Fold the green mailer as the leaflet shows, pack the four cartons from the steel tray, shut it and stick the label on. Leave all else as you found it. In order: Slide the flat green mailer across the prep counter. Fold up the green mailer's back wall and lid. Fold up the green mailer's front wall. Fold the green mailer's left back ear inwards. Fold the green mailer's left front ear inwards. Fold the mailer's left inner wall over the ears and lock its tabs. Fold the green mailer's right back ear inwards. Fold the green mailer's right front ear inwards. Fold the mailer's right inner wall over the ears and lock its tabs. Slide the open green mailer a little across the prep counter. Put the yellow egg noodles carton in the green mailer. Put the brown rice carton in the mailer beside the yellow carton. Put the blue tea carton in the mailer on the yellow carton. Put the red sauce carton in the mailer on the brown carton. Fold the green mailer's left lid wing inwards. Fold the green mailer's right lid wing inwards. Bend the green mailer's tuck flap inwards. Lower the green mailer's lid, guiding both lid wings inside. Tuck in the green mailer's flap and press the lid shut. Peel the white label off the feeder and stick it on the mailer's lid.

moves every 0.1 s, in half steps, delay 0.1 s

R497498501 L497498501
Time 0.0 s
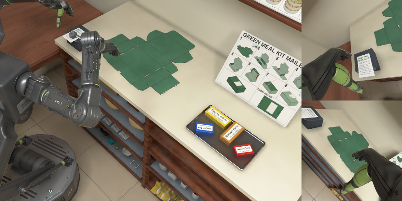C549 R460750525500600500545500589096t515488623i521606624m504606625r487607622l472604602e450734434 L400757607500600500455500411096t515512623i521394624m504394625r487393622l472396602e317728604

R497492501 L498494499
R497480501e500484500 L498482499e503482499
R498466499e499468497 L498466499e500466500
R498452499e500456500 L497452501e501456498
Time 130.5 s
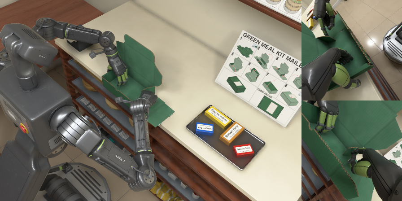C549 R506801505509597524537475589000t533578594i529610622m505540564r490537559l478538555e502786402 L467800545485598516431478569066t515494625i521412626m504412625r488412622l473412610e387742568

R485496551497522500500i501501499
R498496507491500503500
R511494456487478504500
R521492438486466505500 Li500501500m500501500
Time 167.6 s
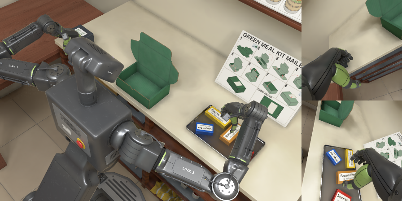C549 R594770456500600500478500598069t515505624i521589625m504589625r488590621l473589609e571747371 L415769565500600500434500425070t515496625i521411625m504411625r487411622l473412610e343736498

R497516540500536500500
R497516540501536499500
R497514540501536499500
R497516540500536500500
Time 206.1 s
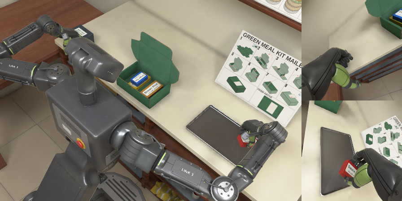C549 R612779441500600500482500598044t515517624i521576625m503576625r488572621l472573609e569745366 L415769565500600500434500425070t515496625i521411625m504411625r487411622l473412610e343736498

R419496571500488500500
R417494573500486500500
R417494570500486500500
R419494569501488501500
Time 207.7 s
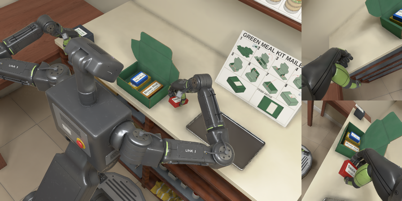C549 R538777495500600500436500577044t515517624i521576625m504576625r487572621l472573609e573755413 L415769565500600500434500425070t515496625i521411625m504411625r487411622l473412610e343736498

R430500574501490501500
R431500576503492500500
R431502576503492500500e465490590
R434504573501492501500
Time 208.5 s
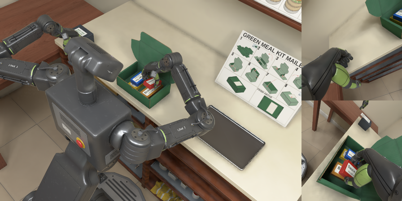C549 R512784525500600499426501567044t515517624i521576625m504576625r487572621l472573609e559757444 L415769565500600500434500425070t515496625i521411625m504411625r487411622l473412610e343736498

R503554503501496501500
R501540499
R503526497
Rt499527494i499486497r501501502
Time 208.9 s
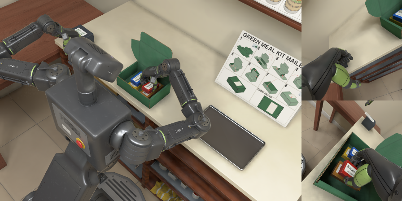C549 R511792525500600502424499565044t517516624i521575625m504575625r487571619l472573609e558762443 L415768565500600500434500425070t515496625i521411625m504411625r487411622l473412610e343736498

hold
hold
R504500501500500500500
hold
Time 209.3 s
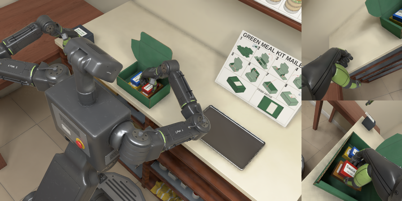C549 R511793525500600503424498565044t517516625i521575625m504575625r488571619l472573609e558762443 L415769565500600500434500425070t515496625i521411625m504411625r487411622l473412610e343736498

hold
hold
hold
R501498499500500500500
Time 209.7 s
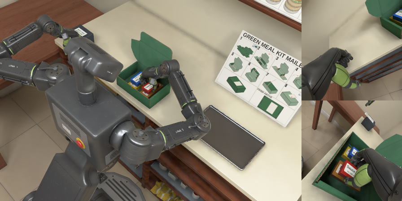C549 R511792526500600503424498565044t516516625i521576625m504575625r488571620l472573609e559762443 L415769565500600500434500425070t515496625i521411625m504411625r487411622l473412610e343736498

hold
Rt498527493r500500501
hold
R501498499500500500500
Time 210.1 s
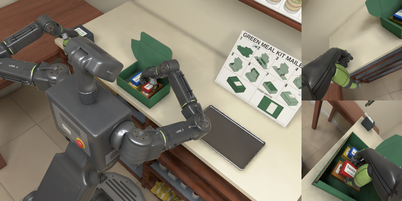C549 R511792526501600504424498565044t515517624i521576625m504576625r488572621l472573609e559762443 L415769565500600500434500425070t515496625i521411625m504411625r487411622l473412610e343736498

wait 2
Rt501526494i500485497m500491498r501498500
Rt501522495i500487498m500493498
R500500497t500509499i500495499m500497499r500499500
Rt500499500i500501500m500501500r500501500l500501500
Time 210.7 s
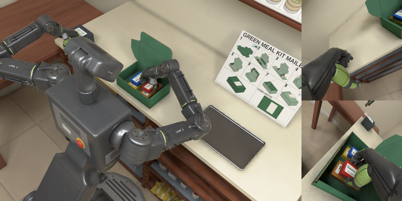C549 R511792526501600504424498565045t514516624i521576626m504576625r488572621l472573609e559762443 L415769565500600500434500425070t515496625i521411625m504411625r487411622l473412610e343736498

Rt500497500i500503500m500503500r500503500l500503500
Rt500496500i500505500m500505500r500506500l500505500
Rt500494500i500506500m500506500r500509501l500511500
Rt500496500i500504500m500503500r500508500l501508500
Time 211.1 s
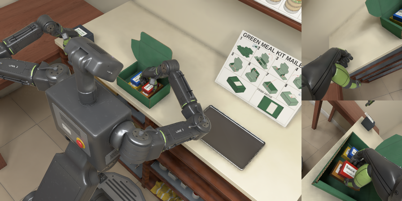C549 R511792526501600504424498565053t514513624i521580626m504580625r488576621l472577609e559762442 L415769565500600500434500425070t515496625i521411625m504411625r487411622l473412610e343736498

Rt501499500i500501500r500505500l500506500
R501496499r500502500l500502500
R506480494490504501500
R511460486487506501500t500497500i500503500m500503500r500504500l500503500
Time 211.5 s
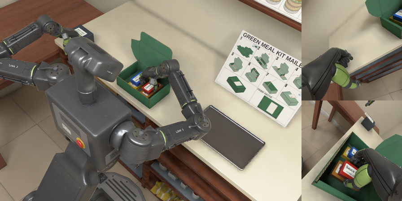C549 R511791525500600501425499566057t515511624i521582626m504583625r488583621l472585609e559760443 L415769565500600500434500425070t515496625i521411625m504411625r487411622l473412610e343736498

R516446470493508501500t500494500i500507500m500507500r500507500l501504500
R522440454497510500500t500494500
R535444435500508500500
R546456421500506500500
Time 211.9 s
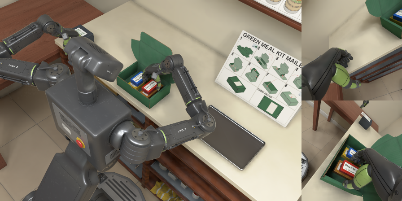C549 R516779516500600498429501570069t515505624i521589626m504589625r488589621l473589609e564755437 L415769565500600500434500425070t515496625i521411625m504411625r487411622l473412610e343736498

R553466414500506500500
R555468416499508501500t500496500i500504500m500504500r500504500l500504499
R559472417499508501500t500492500i500508500m500507500r500508500l500507498
R562474417497508500500t500493500l499507497
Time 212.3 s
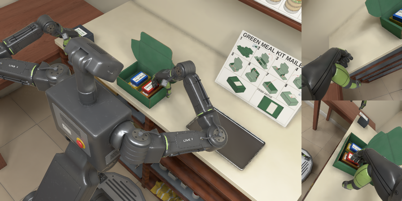C549 R527773501500600499433501574074t515502625i521592626m504592626r488592622l473592608e571754424 L415769565500600500434500425070t515496625i521411625m504411625r487411622l473412610e343736498

R564478417497510500500m500504500
R567480420500512500500r500501500e515482404
R570484423500512500500e509478401
R570484423499512501500e501482407
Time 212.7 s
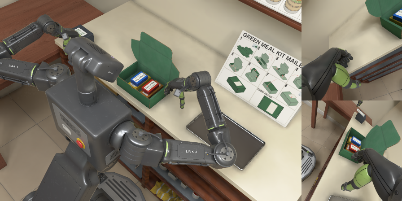C549 R543768481500600499440501580085t515497624i521597626m504597626r488597621l473594607e576750398 L415769565500600500434500425070t515496625i521411625m504411625r487411622l473412610e343736498

R571482421499512501500
R570482423499512499500
R570484423499512499500
R570484423500512500500
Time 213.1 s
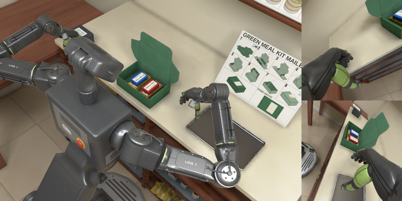C549 R556765467500600498446501584085t515497624i521597626m504597626r488597621l473594607e574748383 L415769565500600500434500425070t515496625i521411625m504411625r487411622l473412610e343736498

R571484421499512501500
R570482426499512501500
R547488451499508499500
R517496480499504499500
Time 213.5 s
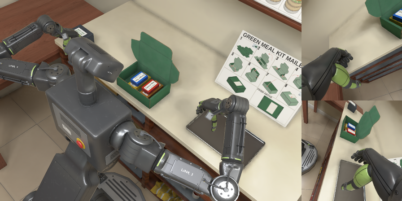C549 R571761450499600499454501589085t515497624i521597626m504597626r488597621l473594607e568741364 L415769565500600500434500425070t515496625i521411625m504411625r487411622l473412610e343736498

R501500499
hold
hold
hold
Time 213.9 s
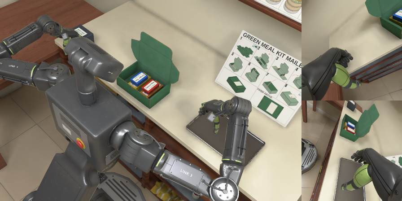C549 R572761449499600498455502589085t515497624i521597626m504597626r488597621l473594607e568741364 L415769565500600500434500425070t515496625i521411625m504411625r487411622l473412610e343736498

hold
R501500501
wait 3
B499502500
B494511501
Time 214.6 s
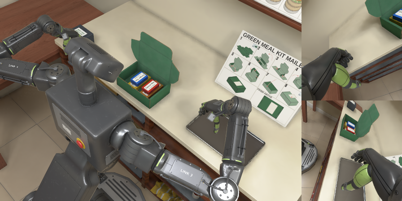C549 R572761450499600498455502589085t515497624i521597626m504597626r488597621l473594607e568741364 L415769565500600500434500425070t515496625i521411625m504411625r487411622l473412610e343736498

B487524502
B481536503
R484492504 B476545504
B473549504
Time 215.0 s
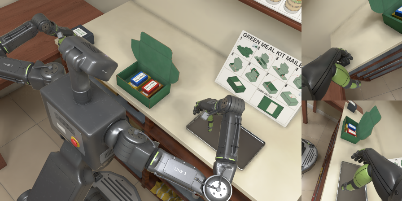C549 R560762454499600498454501589085t515497624i521597626m504597626r488597621l473594607e554741370 L402768568500600500434500425070t515496625i521411625m504411625r487411622l473412610e327736501

B474548504
B477543504
B482533503
B489520502
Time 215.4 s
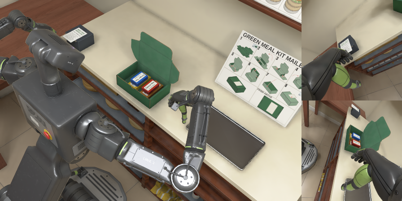C549 R538761461500600498453502588085t515497624i521597626m504597626r488597621l473594607e537741375 L379769574501600500435500424070t515496625i521411625m504411625r487411622l473412610e310736505

hold
hold
hold
hold
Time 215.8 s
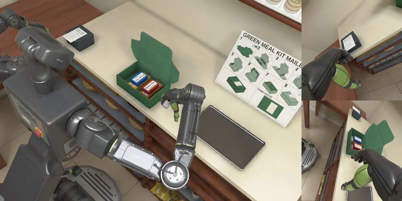C549 R534762462499600498453501588085t515497624i521597626m504597626r488597621l473594607e532741377 L375768575500600500435500424070t515496625i521411625m504411625r487411622l473412610e304736507

hold
hold
hold
hold
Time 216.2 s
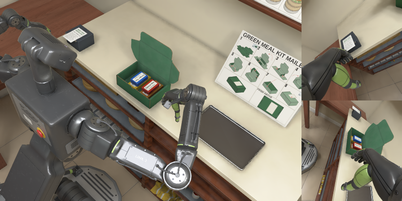C549 R533761463500600498453502588085t515497624i521597626m504597626r488597621l473594607e532741377 L374769575500600500435500424070t515496625i521411625m504411625r487411622l473412610e304736506

hold
R501502510t500508500i500492500m500492500r500491500l500491502 L533492500503516500500t500507500i500493500m500492500r500492500l499490496
R499504523t500512500i500489500m500488500r500488500l500487502 L562486499504532502500
R499504528t500511500i500489500m500488500r500488500l500488501 L575484498504536502500
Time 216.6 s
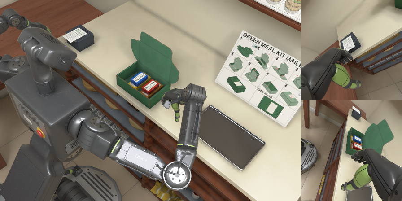C549 R533761464500600498453502588077t515501625i521592626m504593626r488592622l473588610e533742380 L379768575500600501429501429078t514500625i521407626m504407626r487406622l473409608e306735512

R499504528500502500500t500510500i500489500m500488500r500488500l499494499 L575486498504536502500i500498500
R499504525t500510500i500489500m500488500r500488500l499493499 L572484498506538500500
R499504525t500510500i500489500m500488500r500489500l500497500 L572482498506538500500
R501504524503500500500t500510500i500495500m500494500r500495500l500496500 L572482498506536500500
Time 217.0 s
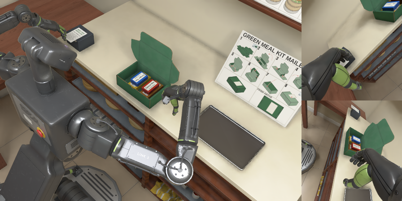C549 R533763470499600498454502589048t515514625i521578626m504577626r488577622l472576609e535745385 L395765575500600505412502452085t514503625i521403626m504403625r487403622l473405607e312734526

R498504524t500503500i500495500m500497500r500497500 L574484497506536500500
R498506524t500503500 L574484497506538500500
R499504525501502499500t500502499i500496499m500498499 L572484498506538500500
R499504525t501509498i500495499m500497499 L571484497506538500500
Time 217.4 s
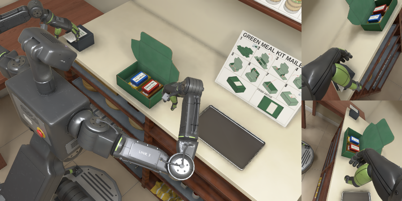C549 R533764475499600499454501589037t515520625i521572626m504572626r488573622l472574609e536746389 L409762575501600508403503475085t514503625i521403626m504403625r487403622l473405607e319732536

R498504524t500501500i500501500m499500500 L571484497506536500500
R496504523i500502500m500501500 L571484497507536502500
R498504524 L572482495506536500500
R498504524 L572482495506538500500
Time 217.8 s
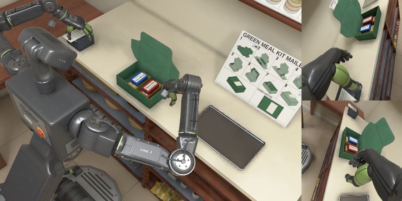C549 R532765482500600499454501589033t515523624i521571625m504571625r488572622l472574609e537748395 L427758574503599512400502507085t514503625i521403626m504403625r487403622l473405607e335730552

R496502523501502499500 L571484497506538500500e572484542
R495502524 L568484496506536500500
R491504525500500500500 L565482496507536499500t501507499i500494500m500493500r500493500l499493497
R484506529497498497500 L564484495509536497500t501508499i500495500
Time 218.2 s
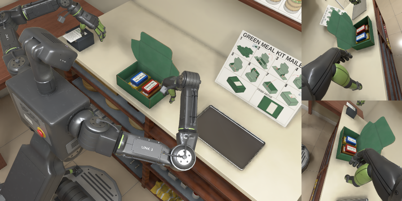C549 R532766488500600499455501589034t515522624i521571625m504571625r488572622l472574609e538749401 L443755574506599515406501534085t514503625i521403626m504403625r487402622l473405607e351727560

R476508533496498496500 L558486495509536495500i500495499m500494500r500494500l499493497
R468510539493496496500 L551488493509536492500
R462510541490496495500 L548488493509536489500l500498499
R459510541490496493500 L548488493507534490500
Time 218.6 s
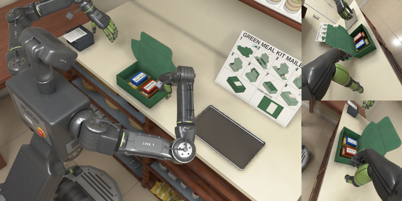C549 R527769494502600496453505588034t515522624i521571625m504571625r488572622l472574609e538750408 L455753573514597518417501556096t515510624i521398625m504396626r487395622l472398603e361727563

R459512541490494493500 L548488493509534492500
R459510541492494494500 L548488493510534490500
R459510541490496495500e492494562 L548488493510536490500
R459510541490496495500e491490561 L547488494509536489500
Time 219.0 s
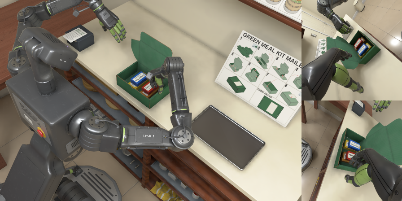C549 R519771504507599488450514586034t515522624i521571625m504571625r488572622l472574609e538750422 L466751572525595519435502576096t515511623i521398625m504396626r487395622l472397603e372727565

R461514540492494494500 L548490493509536489500
R466522537492494494500 L556492489509534492500e569490498
R478532532493496496500 L564492484507534493500
R492550524 L574498474504534496500
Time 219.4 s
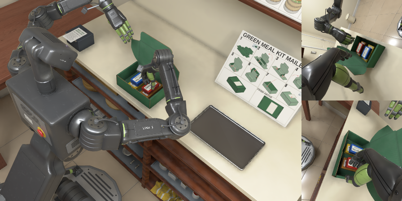C549 R510776513512597480448523582034t515522624i521571625m504571625r488572622l472574609e534749437 L479748571538591516460501592096t515511623i521398625m504396626r487395622l472397603e390726565

R505562514 L579510467501530499500
R508552506 L560528471500518500500
R503532500 L532544478
R499522499 L512550486
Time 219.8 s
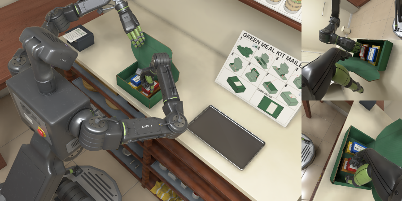C549 R511787517512597479447524582034t515522624i521572625m504571625r488572622l472574609e533753437 L493752565541591509478501597096t515511623i521398625m504396626r487395622l472397603e404727562

R496518498 L506548489501498499500
R499512499 L504530493
Ri500502501m500501501e499504501 Le500500500
Ri500504502 Lt500499500
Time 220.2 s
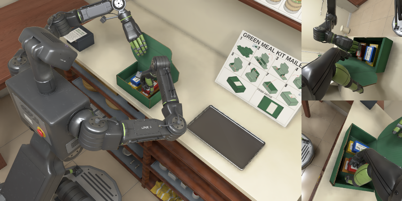C549 R511790517513597481447523582032t515522624i521569624m504570624r488572622l472574609e533755436 L496761563541591510477500597096t515511623i521398625m504396626r487395622l472397603e405732562

Rm500503502
Ri501505502 L499498499500496500500t500492501i500503500m500504500r500505500l500504502
Ri501506502 L496500496500484500500i500503500
Rm499504501 L493502490500472500500t500492501i500507500m500509500r500510500l500507504
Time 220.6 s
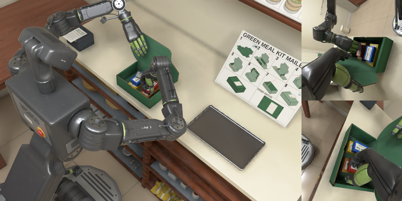C549 R511790517512597481447522582032t515522624i521568625m504570625r488572622l472574609e533755436 L496761563541591511474500597092t515507624i521401626m504398626r487398622l472399604e403732563

Ri501507501 L489502486500466500500t500500501i500505499m500510500r500505500l500506503
Ri501508501 L489500483500466500500t501502500m500509500r500509500l500506503
Ri500509501m500504501 L493500481500466500500i500506499m500511500r500511500l500508503
L499502482500464500500t503501500i500507499m500505500l499510503
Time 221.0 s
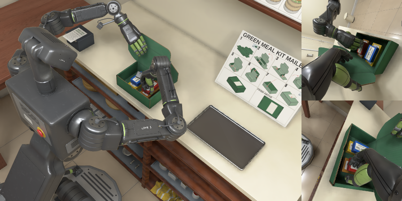C549 R511790517512597481447522582032t515522624i521569625m504571625r488572622l472574609e533755436 L494762561538591520455499589083t512506624i521408626m504408626r487405622l473403606e396732565

Ri500509501 L505502479499464499500i500503500m500505500r500505500l499507502e483482502
L511500476497464500500t503499501i500504500m500505500r500504500l499508501
Ri501510502 L516500471497466500500t504489502i500504500m500502499r500504500l498507501
L522502468499472499500
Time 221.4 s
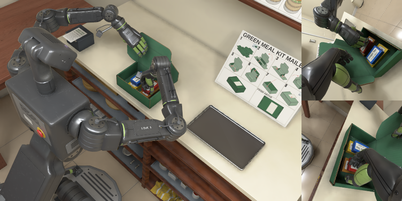C549 R511790517512597481447523582033t515522624i521569625m504571625r488572622l472574609e533755436 L495761556531591529431500573079t511510623i521415626m504416626r487416622l475413609e393727565

Rm500503502 L519502477500482500500m500499500
Ri501511502 L510500490
Ri501511501 L487492515500500500500t502494501i500503500m500502500r500503500l498502500
L465484533499504499500t502494501m500503500
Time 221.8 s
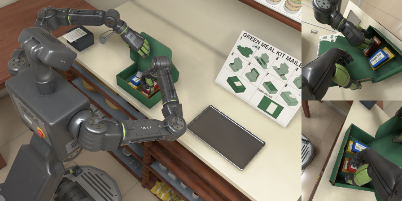C549 R511789517512597481447522582033t515522624i521569626m504572625r488572622l472574609e533755437 L497762553527591533424499565069t513500625i521418625m504416625r487418622l474417609e393726565

Ri500512501 L471484527t501494501i500503500r500503500
Lt501494500i500503500m500503500r500502500l499502500
Rm500503501 Lt501493500i500504500m500503500r500502500l499502500
Lt501493500r500502500l499502500
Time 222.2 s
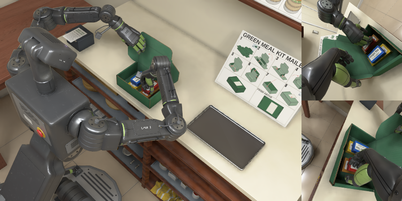C549 R511789517512597481447522582034t515522624i521571625m504571625r488572622l472574609e533755436 L493760558529590532425501566058t515494626i521422625m504419625r487422622l473420609e389726565

Ri501511501 Lt501491499i500505499m500504499r500504500l499503500
Lt500491499i500505499m500505499r500504500l500504500
Lt500495499r500505500l500505500
Lt500496499i500505500m500506500r500508500l500508500
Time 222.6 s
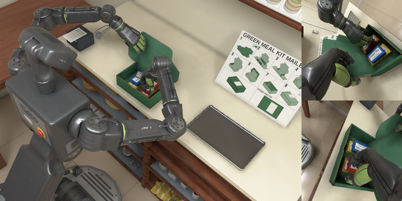C549 R511789517512597481447522582034t515522624i521571625m504572625r488572622l472574609e533755436 L493760558528591532425500566045t516486625i521428625m504424624r488426622l473424609e389726565

Ri500511501 L500498497t499503499i500490501m500493501r500495500l500492500
Lt499509499i500484501m500486501r500483500l500486500
Lt499510500l500486500
Lt500508500l500493500
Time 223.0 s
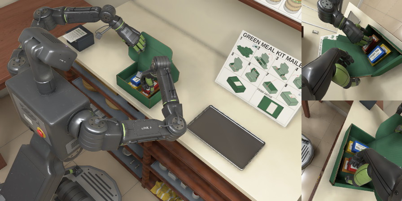C549 R511789517512597481447522582034t515522624i521571625m504572625r488572622l472574609e533755436 L493759558528590532425500566060t514492624i521417626m504416625r487418622l473416609e389726565

Rm500502501 Ll500497500
Li500499500l500498500
Lt501500500l499497499
Lt502498500l499496499
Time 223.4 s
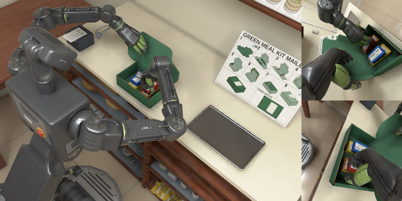C549 R511789517512597481447522582034t515522624i521571625m504572625r488572622l472574609e533755436 L493759558529590532425500566070t514498624i521413626m504413625r487412622l473411609e389726565

Lt502497500
R500506497
R501490499 Lt501497500
R499466496t500490500i500521500m500512500r500509500l500510500 L483498497500496500500t500499500i500509500m500510500r500509500l499511501
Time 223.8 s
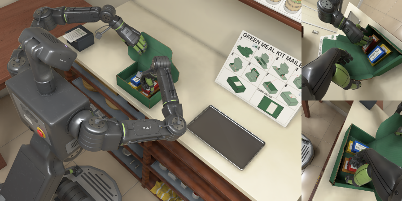C549 R511789517512597481447523582035t515522624i521572625m504572626r488572622l472574609e533755436 L493759558528590532425500566069t515496624i521413626m504413625r487412622l473408608e389726565

R488432487t500479500i500529497m500520499r500516501l501518499 L445494488501486501500i500511500m500512500r500512500l500514501
R484414477501498499500t500470499i500524497m500527499r500524501l499524495 L421494481500480503500i500511500m500512500r500512500l500513500e432484501
R492418474507494496500i500512499m500521499r500519500l500517494 L430498475496480507500t500492501i500501500m500500499r500505500l500505500
R508436476513490493500t500487499i500501501r500515499l500510495 L460510472493484513500t501474498i500508499m500503499r500503500l500503500
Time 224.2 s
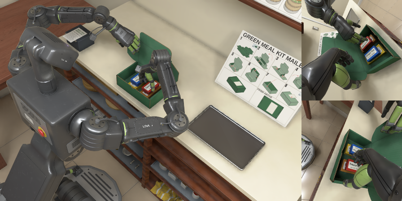C549 R509775514513597482447523581089t515498625i521606624m504597626r488593623l472596607e535748436 L481759556524591534419500558056t515495624i521424626m504425625r487425622l473422609e377724566

R526450478520484492500r500509499l500506497 L495522469489488521500t500491500i500505500m500504500r500503500l500503500
R537458479526480492500t500499500m500501500 L518528467486492526500t500495500m500504501l500503500
R540462476527478491500 L524528464486494526500t500498500i500502500m500500501
R538462476527478491500 L520528462486494526500t501480496i500509498m500503499
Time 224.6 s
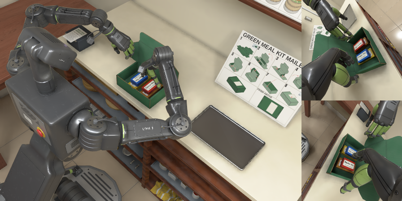C549 R515765511520598500438513577096t515490624i521604625m504604625r487604622l472602603e537746427 L480764549507596527415491552039t515482624i521429626m504427625r488428622l473426609e386723565

R535460476527478491500 L515528464488492525500t500498500i500501500m500501500
R535462478526478492500 L515528467487492524500t500503501i500497500m500501500
R537464481524478491500 L515528469487494521500
R541466489520476492500 L516528476490496518500e547500489
